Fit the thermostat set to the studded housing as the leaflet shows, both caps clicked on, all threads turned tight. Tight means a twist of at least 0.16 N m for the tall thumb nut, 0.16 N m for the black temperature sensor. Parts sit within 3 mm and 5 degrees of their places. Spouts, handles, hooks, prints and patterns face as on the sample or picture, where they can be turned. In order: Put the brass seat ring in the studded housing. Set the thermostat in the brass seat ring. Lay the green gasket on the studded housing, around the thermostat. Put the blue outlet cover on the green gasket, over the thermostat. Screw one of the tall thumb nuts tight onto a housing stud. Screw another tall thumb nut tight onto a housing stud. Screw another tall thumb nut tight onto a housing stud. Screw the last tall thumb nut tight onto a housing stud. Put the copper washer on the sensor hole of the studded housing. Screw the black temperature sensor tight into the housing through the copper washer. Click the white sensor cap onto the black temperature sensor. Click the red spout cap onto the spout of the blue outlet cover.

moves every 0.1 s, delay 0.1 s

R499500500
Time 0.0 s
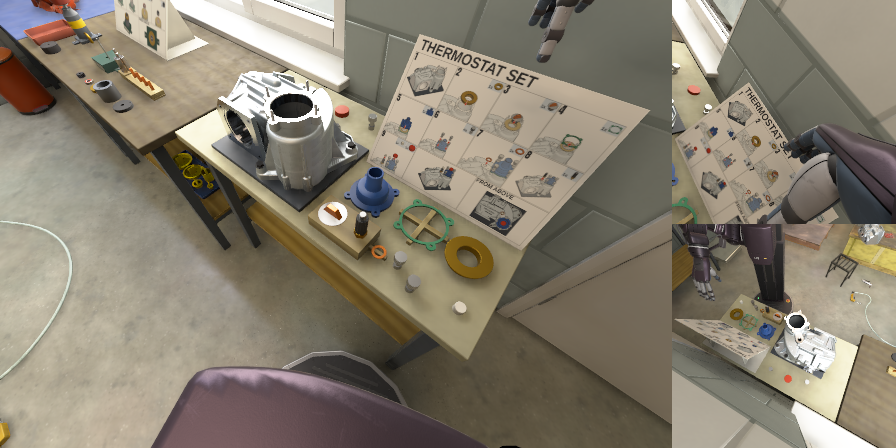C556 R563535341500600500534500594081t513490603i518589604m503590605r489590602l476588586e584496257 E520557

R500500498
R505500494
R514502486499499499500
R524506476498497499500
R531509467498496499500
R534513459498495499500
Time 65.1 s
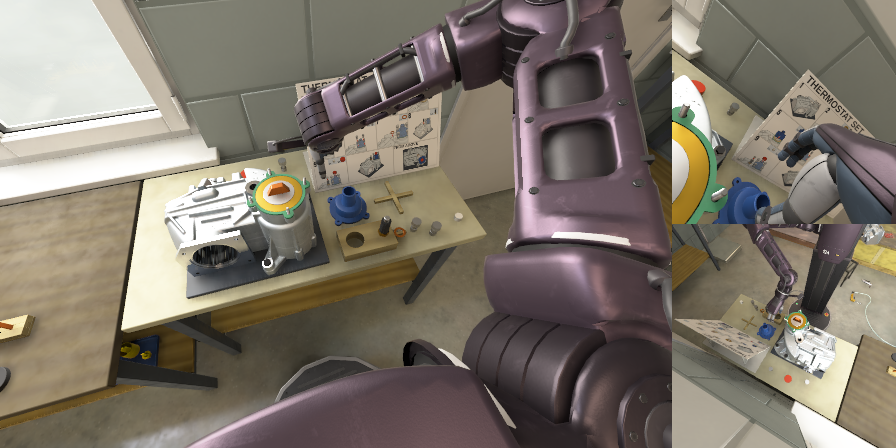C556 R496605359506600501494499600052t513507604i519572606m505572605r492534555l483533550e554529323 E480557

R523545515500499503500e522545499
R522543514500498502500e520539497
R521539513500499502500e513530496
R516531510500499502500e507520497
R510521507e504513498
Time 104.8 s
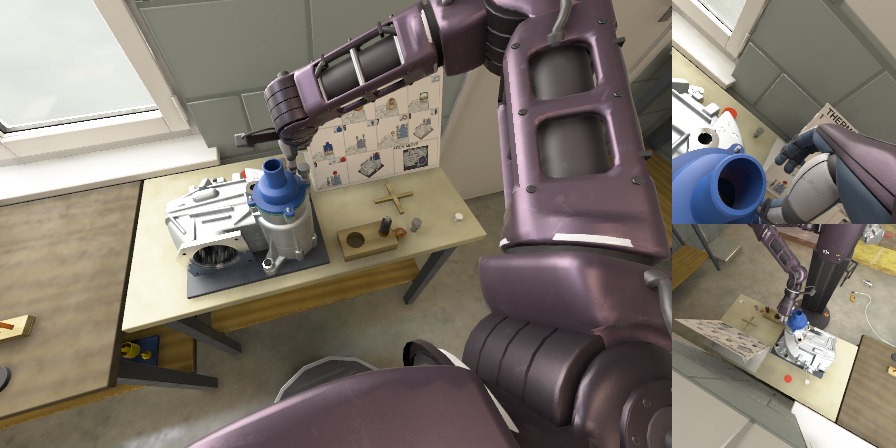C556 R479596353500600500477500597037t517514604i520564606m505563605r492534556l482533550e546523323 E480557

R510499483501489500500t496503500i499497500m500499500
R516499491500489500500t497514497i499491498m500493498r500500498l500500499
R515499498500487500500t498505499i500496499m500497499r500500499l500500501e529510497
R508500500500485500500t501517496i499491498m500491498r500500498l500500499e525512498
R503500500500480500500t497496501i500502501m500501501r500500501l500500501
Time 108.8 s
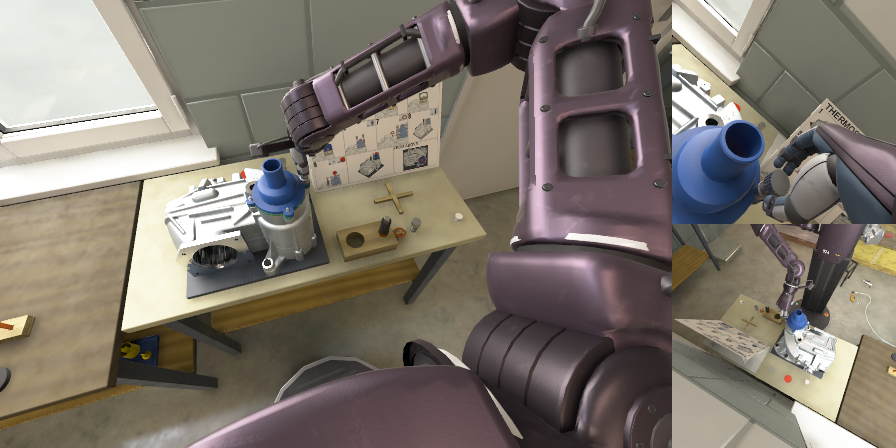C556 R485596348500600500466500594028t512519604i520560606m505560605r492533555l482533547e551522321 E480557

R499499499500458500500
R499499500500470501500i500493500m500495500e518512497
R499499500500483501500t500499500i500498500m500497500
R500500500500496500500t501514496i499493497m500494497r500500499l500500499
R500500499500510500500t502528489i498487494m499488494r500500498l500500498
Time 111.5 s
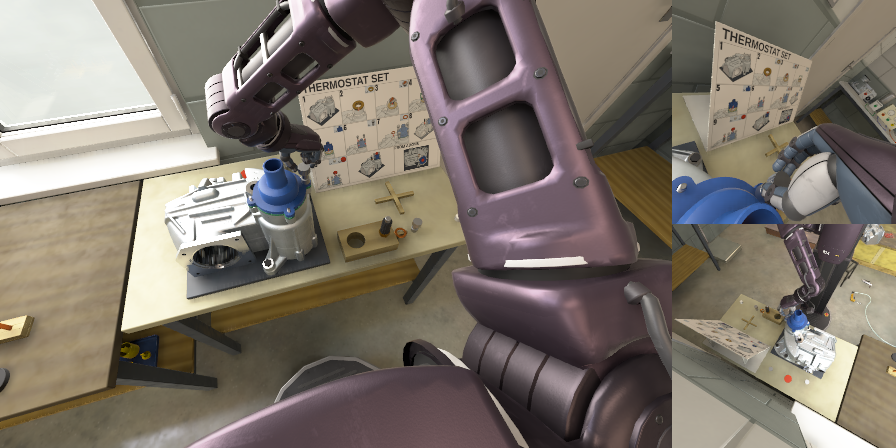C556 R485596348500600501574499567022t517523604i520557605m505558605r491534553l482533548e520513316 E480557

R500501500499449500500t496495500i500502500r500499503e538496504
R498501500499447500500t500501500i500499500r500500502l500500501e553510511
R499500499499447500500r500500501e566528515
R500499499500447500500i500499500e570540513
R500499499501448501500e564541506
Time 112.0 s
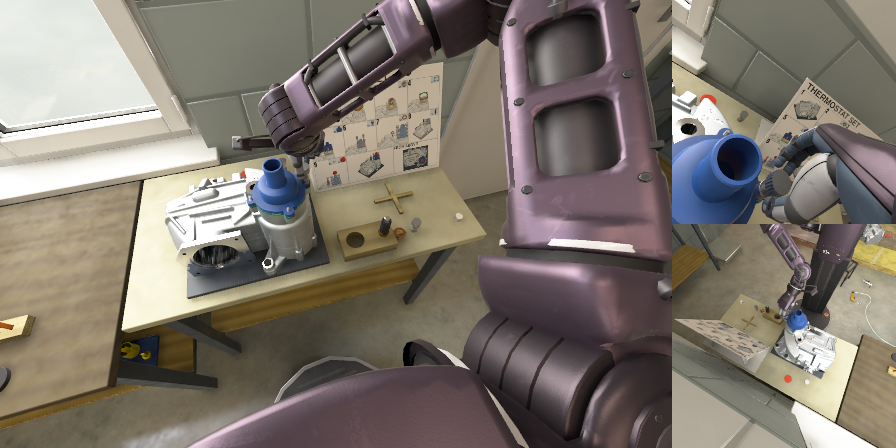C556 R485596348500600499494501600030t512518605i520560605m505560605r492534555l482533550e541516320 E480557

R500499499501447501500
R499499499500452501500t501505500i500495500m500495500
R499499500500462500500e524510495
R499499500500477500500t500505500i500495500m500495500
R499500500500490501500t500500499i500495500m500495500
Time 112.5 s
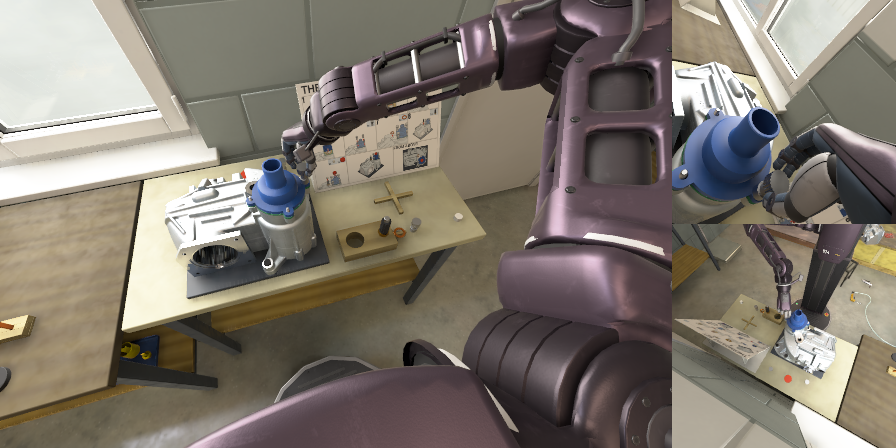C556 R484596348500600500425500566022t513521605i520556605m505556605r492534555l482533550e563528320 E480557

R499500500500503500500t500510497i499496499m500496498
R500500499500516500500t502525491i498490496m500490495r500500498l500500498
R500500499500529500500t504536483i497485493m499485492l501500498
R499499500500542500500t505535483i498484493m499484492r500500497
R499499500500550500500t507535483i498483493m499482491l501501498e467494508
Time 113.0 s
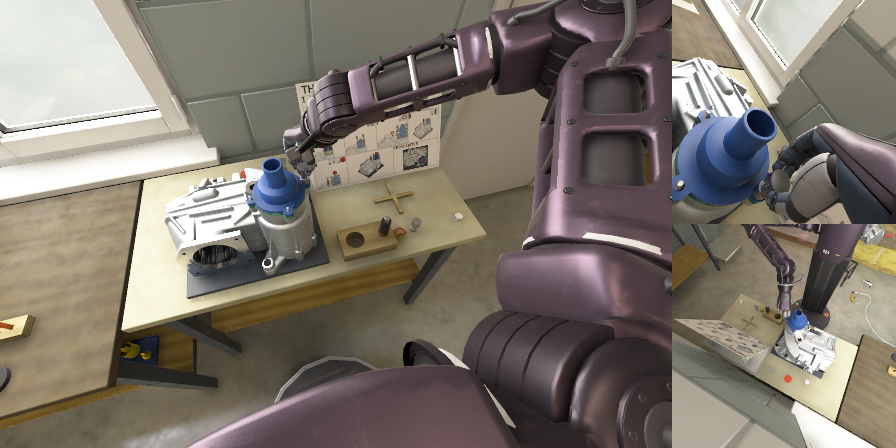C556 R485596348500600499442500581017t509524604i520553604m505554605r492534554l482533548e563529321 E480557

R499499500500553500500t511535483r500500498e456485506
R500499500500554500500t513534483i496486495r500500498l500500498e445472500
R501499499500554499500t516532485i496490496r500500498l500500498e436463492
R502499499500554499500t520528488i497493497m495484493r500500498e432463484
R503498499500555499500t525523491i498496498m495485494r500500498l500500498e439476484
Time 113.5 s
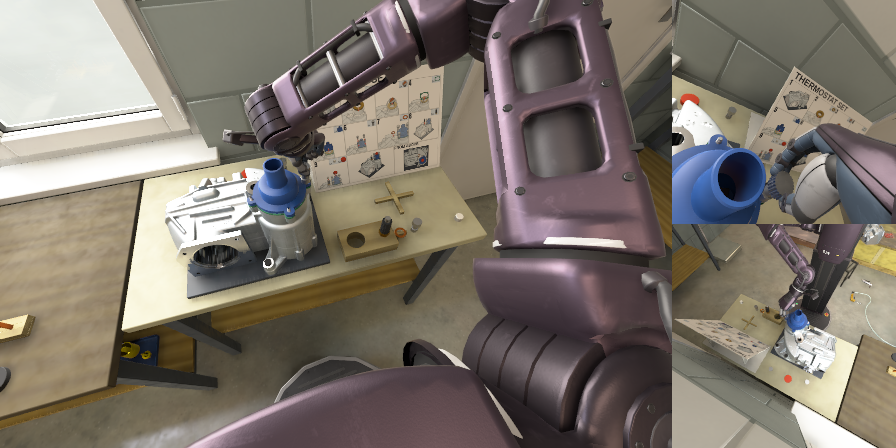C556 R484596348499600500529501596010t497529601i520546603m510555605r492534551l482533545e540520322 E480557

R504498498500550499500t526517495i498500500m495487495r500501498l500501498e454490488
R504498497500540500500t525512498i498502501m496488496r500501498e467498492
R504497496499526500500t524507500i499504501m496490496e481500495
R504497495499514500500t524504502i499507502m497491497r500501499l500501499
Rt515500502m498494498
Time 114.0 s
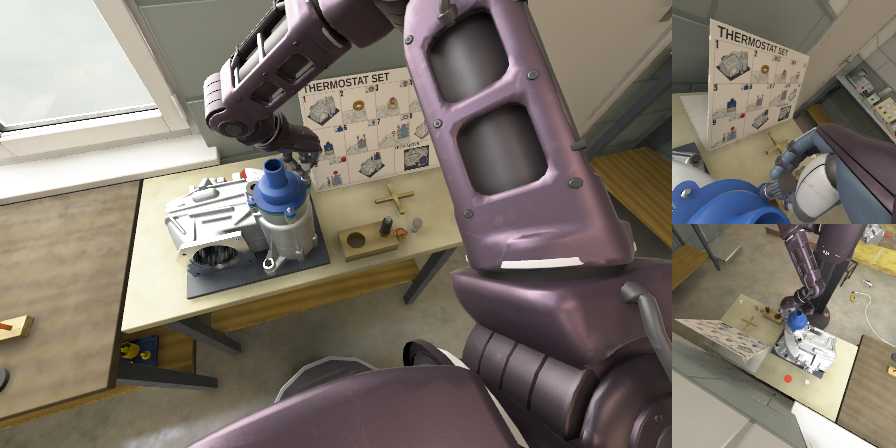C556 R484596348499600501581500559010t499529601i520545603m507558606r492535548l482534543e519513316 E480557

Rt510505499i499505501m498491497
Rt502511496i500502500m499487496l500500501
Ri500500499m499489496
Rt500503499i500501500m500496499l501500500
R506498495499498499500t499498500m499502500l500500499
R506498495499489499500t499496501i500504501m499504500
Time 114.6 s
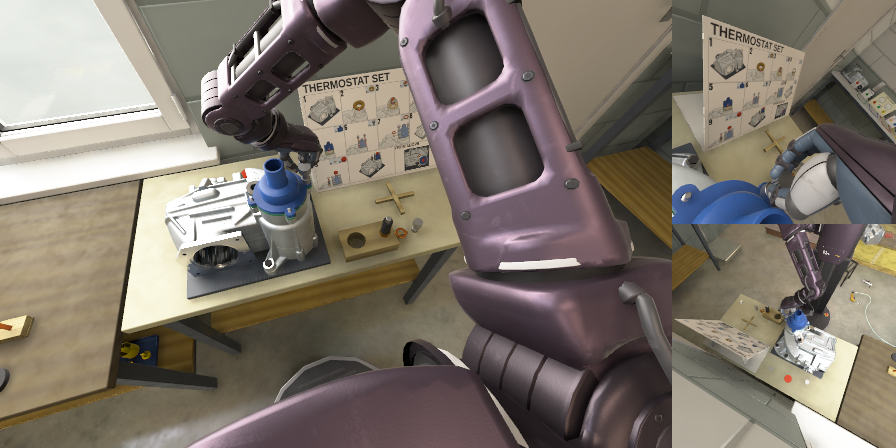C556 R484596348499600501582500557011t512528603i520545602m507559606r492535548l482535543e518513315 E480557

R506499495499478500500t499494501i500506501m500505500
R506499496499465500500m500503500
R506499497499454500500t500497500i499505501m500499500e538496505
R503500498499447500500i499503500m500498500e550505510
R501501498499445500500m500499500e563522515
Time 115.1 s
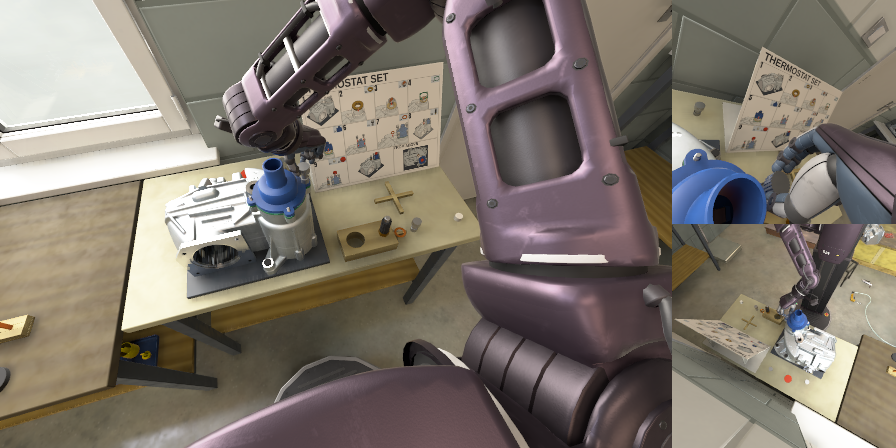C556 R485596349500600501541500591024t512521604i520553604m506563606r492536548l481535542e526511317 E480557

R499502498499445500500t499501499i499499499e570537515
R499501498500446500500e568541509
R500500499500446501500t498502499i499497499
R500499498500447501500t500498501i500505501m499493499r500498508l501498508e544517494
R499499498501456501500t500498501e531515495
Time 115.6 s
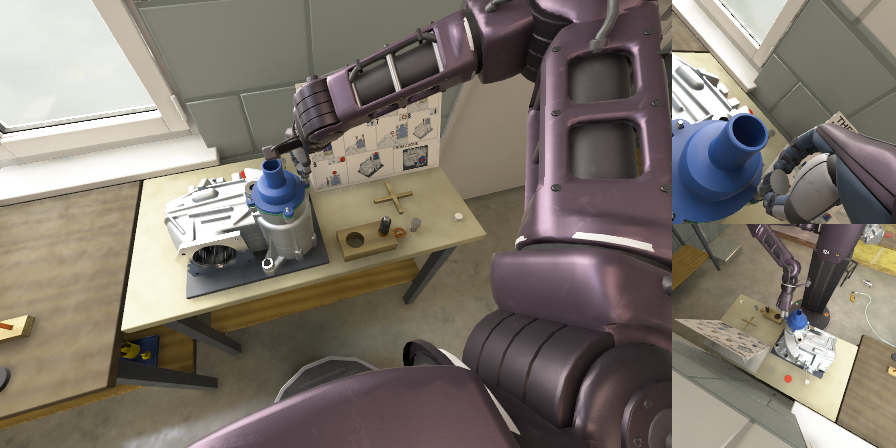C556 R485596349500600499451501587025t512520603i519554604m506562606r492535548l481535543e556525321 E480557

R499499498501468501500i501504501m499493499
R499499499500482501500i501502501m500494500
R499499499500495500500t501508499i500498500m500497499
R499499499500510500500t502522494i499490498m500491496r500500498l500500498
R499499499500522500500t504534486i498484495m499486492
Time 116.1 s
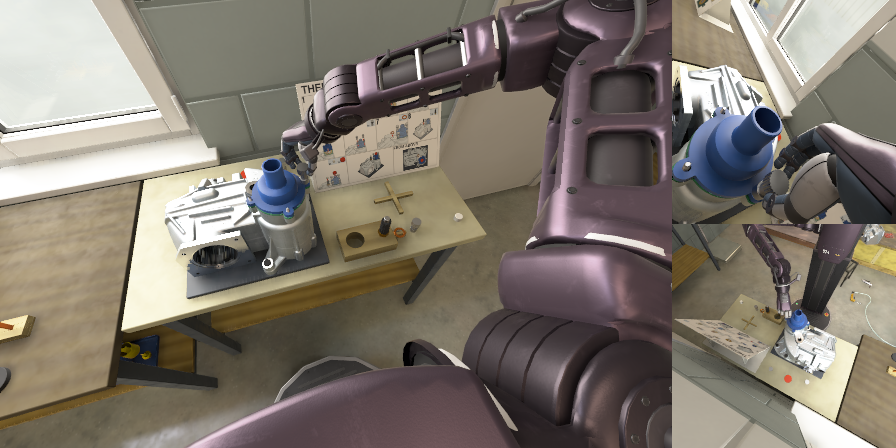C556 R485596348500600500423500563022t513521604i520558605m505554605r492534555l482533550e564528320 E480557

R499499499500536500500t504531487r500500497
R498499499500547500500t505532484i498487495m499484491l501500498
R499499500501553500500t508531485m499483491r500500498e463492508
R499499500500554500500t512533484i498486495m499480490r500500498l501500498e450478503
R501499500500554500500t516533484m500479490r500500498l500500498e440465495
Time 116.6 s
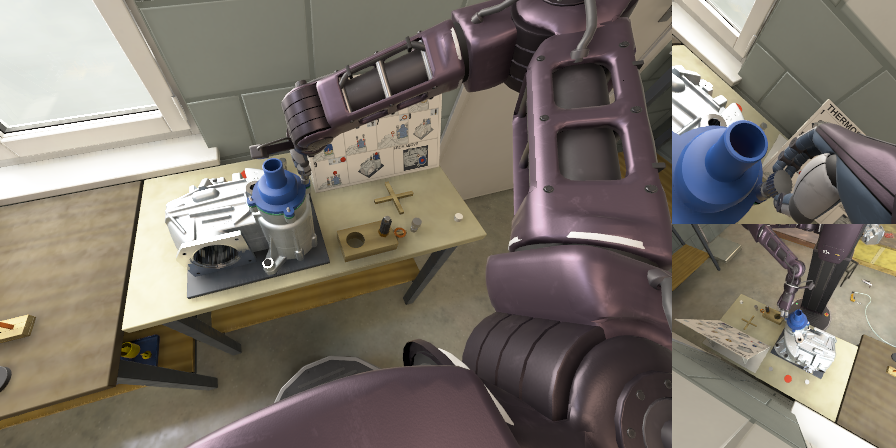C556 R485597348500600499483500599014t503526602i519552604m503554604r492533552l483533547e555528323 E480557

R500498499500555500500t519532485r500500498e433461487
R501498498500555499500t522530485i497490496r500500498l500500498e433467482
R502498498500553499500t526526488i498494497m499484493r500501498e446485486
R503497496500545499500t519519494i498497499m500486494l500501498e463498492
R503497495499534499500t519515497i499501500m500487495e474500494
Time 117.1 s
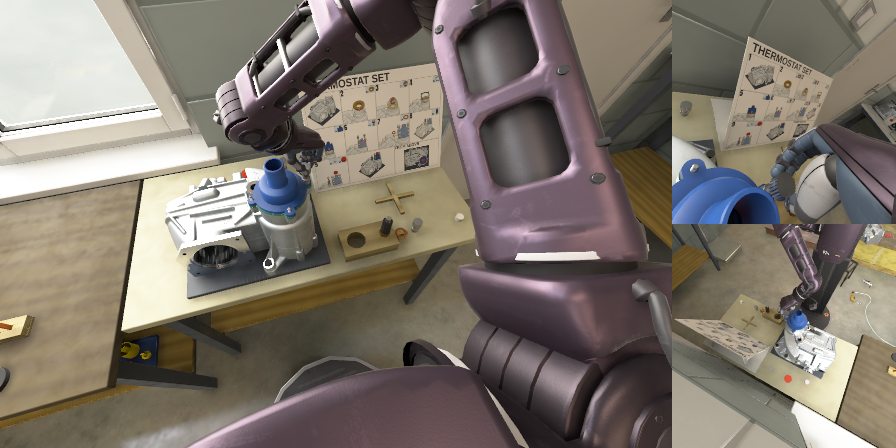C556 R485596349499600501567500574006t494531599i520545602m505555605r492534549l482533544e526513317 E480557

R503497495499519500500t521508500i499503501m499488496r499501499e484498495
R504496494499509500500t523504503i499506502m498489497l500501499
R504496494t521501504i499508503m498491498
Rt521498504i499509502m498492498r500501499
Rt521496504i500510502m499493498
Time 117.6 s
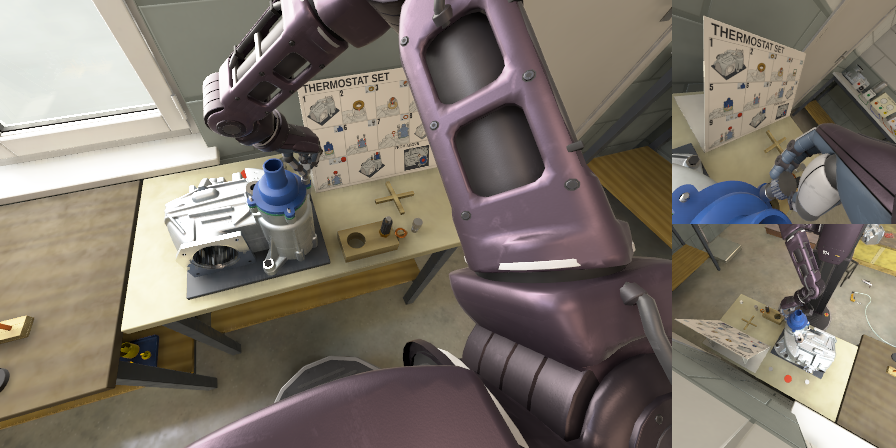C556 R484596348499600502582500557004t491534599i520544602m506557606r491535548l482535543e518513315 E480557

Rt518496504i501510502m499493498r500501500l500500501
R502498496t516493504i500508502m499498499r500499503l501499502
Rt510490503i500506501m500506500r500497505l501499504
Rt509489502i499506500m500509500r500499504l501498506
Rt508492501r500500503l500499505
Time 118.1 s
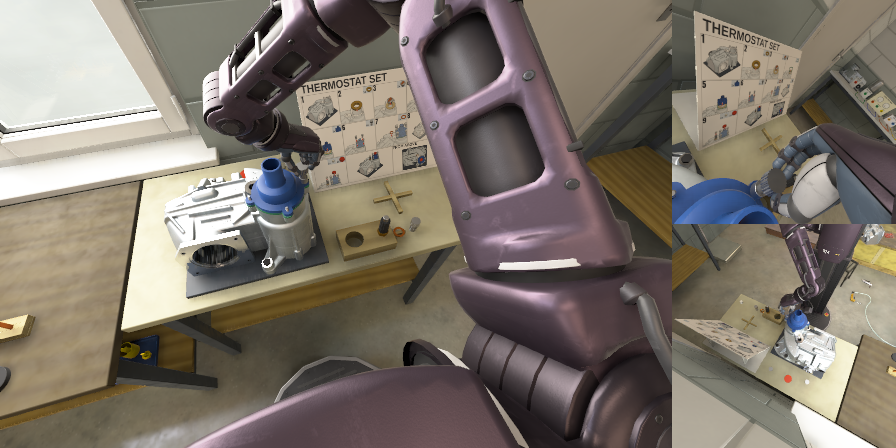C556 R485596348500600501583500556022t508522604i521558605m505557605r492534551l482534546e517513317 E480557

Rm500503500r500500502
Rt501498500r500500502
Rt500499500l500500501
Rr500500502
hold
R499497499
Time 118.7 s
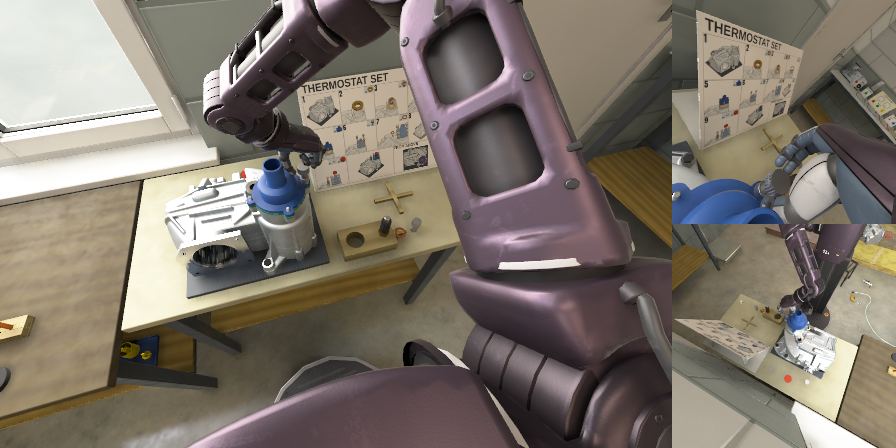C556 R485596348499600500583500556032t513517604i520561605m505561605r492534555l482533550e517513316 E480557

R499491499
R500484499500498500500
R500477498500494500500
R500476498500489499500
R499480498500485499500
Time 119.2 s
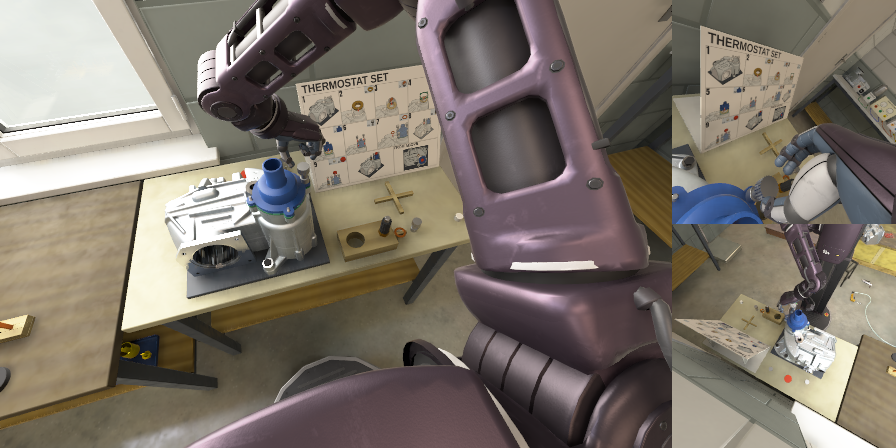C556 R485589348499600500580501561032t513517604i520561605m505561605r492534555l482533550e520510315 E480557

R499485499500483500500
R499487499500483500500
R500488499500482500500
R500488499501482500500e515489495
R500489499500484500500e514490495
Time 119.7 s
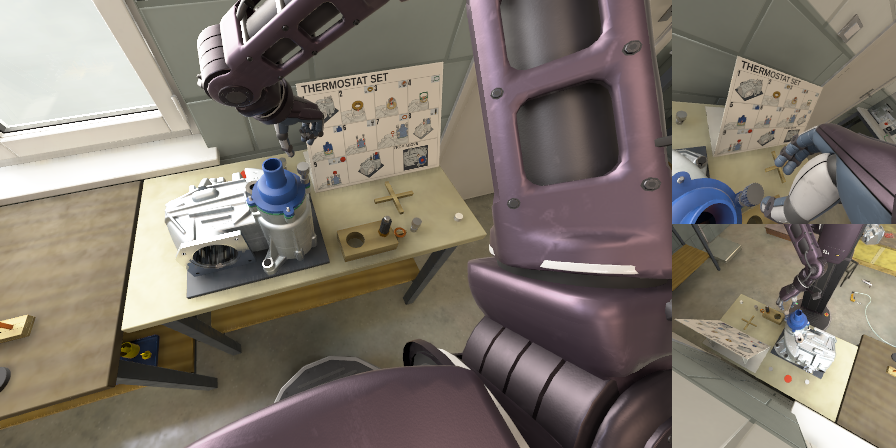C556 R485582348500600500558500582032t513517604i520561605m505561605r492534555l482533550e527504313 E480557

R499490499500487500500
R499494499500491500500
R499497499
hold
R499499499500500500500
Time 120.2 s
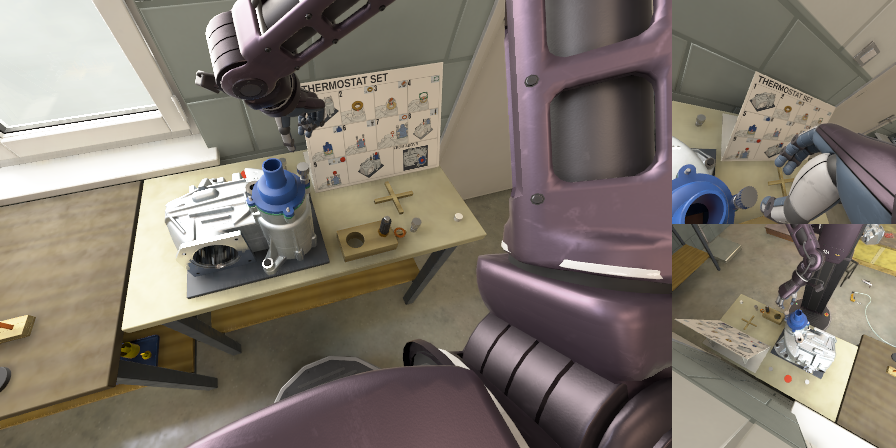C556 R485579348500600500543500590032t513517604i520561605m505561605r492534555l482533550e532502311 E480557

hold
B501501501
B506506509
B516516525
R496501500 B527528542
B535537555
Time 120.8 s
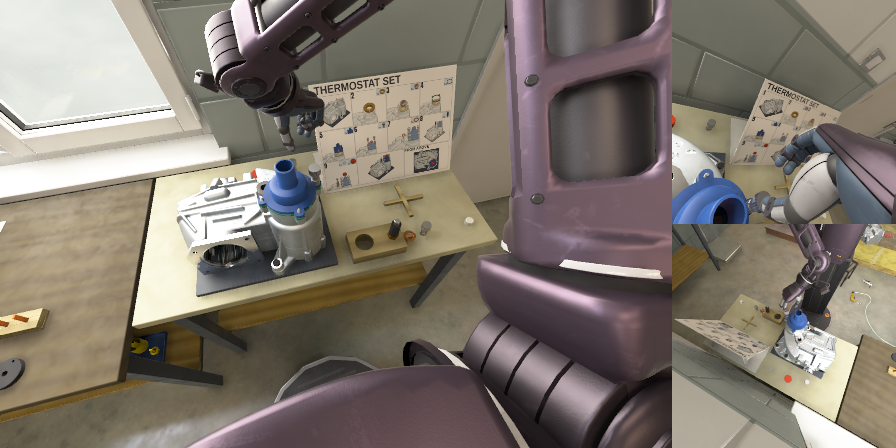C556 R484578349499600500543500590032t513517604i520561605m505561605r492534555l482533550e533502311 E480557

B538542560
B538542560
B533536553
B525527541
B515515523
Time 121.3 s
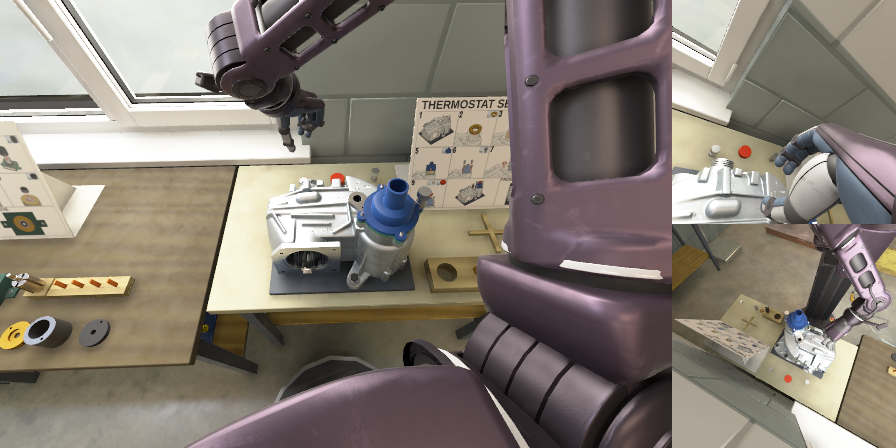C556 R485579348500600500543500590032t513517604i520561605m505561605r492534555l482533550e537501309 E480557

hold
hold
hold
hold
hold
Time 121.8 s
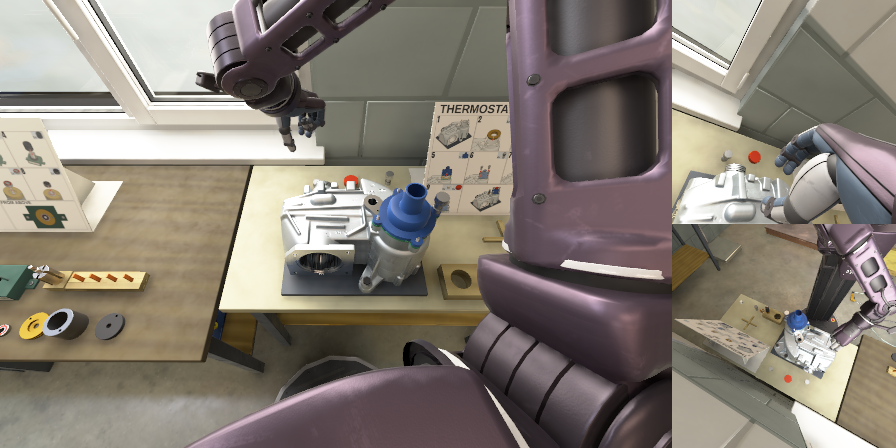C556 R485578348499600500543500590032t513517604i520561605m505561605r492534555l482533550e531501312 E480557

hold
hold
hold
R504502502500499500500t500497500i500503500m500503500
R509506507500497500500
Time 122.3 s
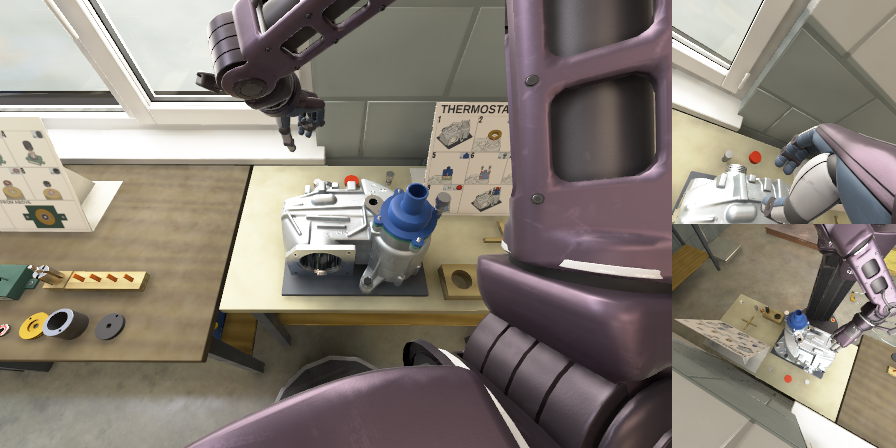C556 R485579349500600500543500590032t513517604i520561605m505561605r492534555l482533550e532502311 E480557

R519512515500494500500t500498500
R528517521500492500500
R534521526500490500500e541524513
R537523528501488500500e550537516
R540525530501488500500e556545513
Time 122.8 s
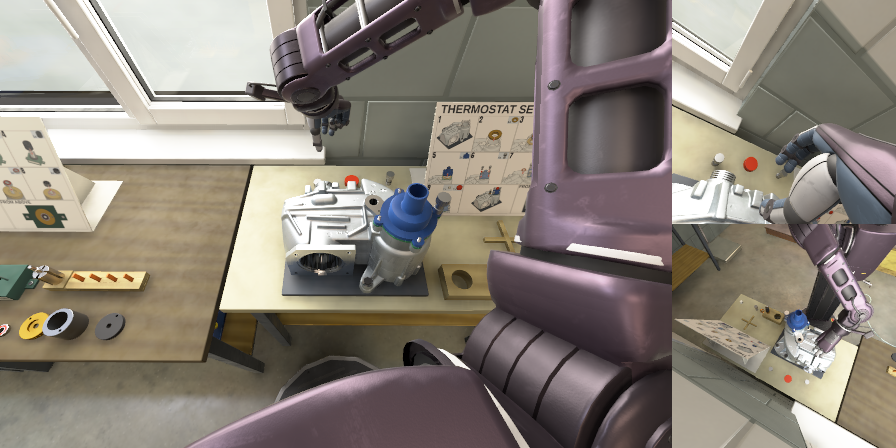C556 R498587359500600499531501595037t513514604i520564605m505564605r492534555l482533550e544507315 E480557

R540525531501488500500e554547507
R539524530500488500500e550547501
R539523530501488500500e543545497
R540524530501488500500e536541494
R540525531501489500500e528532492
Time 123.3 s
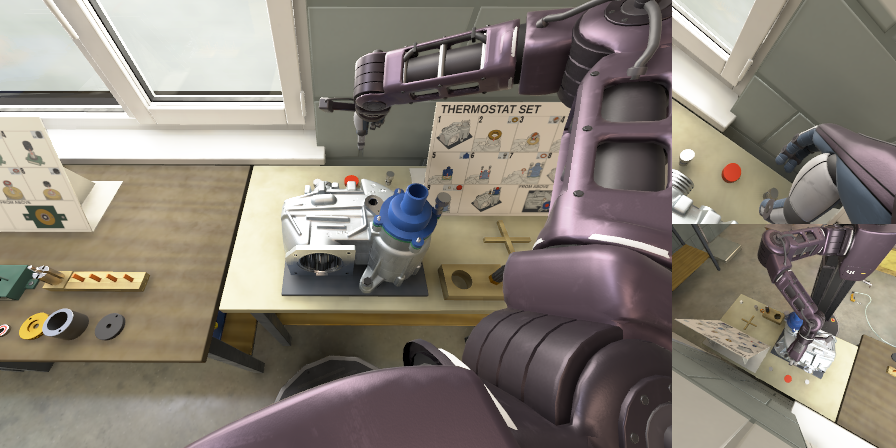C556 R518600375500600500510500600037t513514604i520564605m505564605r492534555l482533550e569531318 E480557

R539524530501489500500
R538523530501488500500e514524495
R535522528501489500500
R533520525500490500500
R523514518501493500500
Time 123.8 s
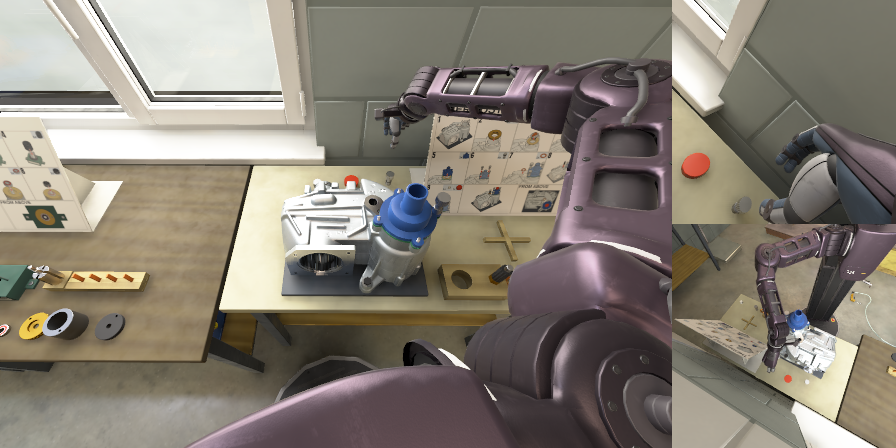C556 R538612390500600500490500599037t513514604i520564605m505564605r492534555l482533550e579545315 E480557

R514508511501495500500
R505503504
hold
hold
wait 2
Re498498502
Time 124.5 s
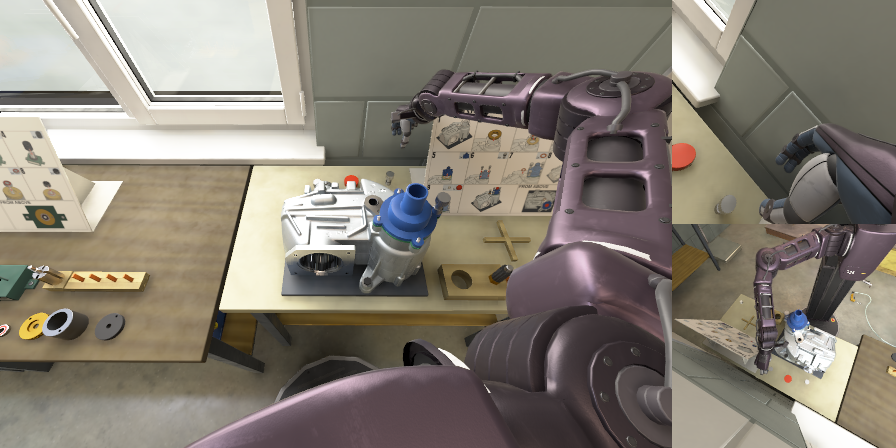C556 R544616394500600500484500599037t513514604i520564605m505564605r492534555l482533550e578548316 E480557

Re497492501
Re495490503
hold
hold
hold
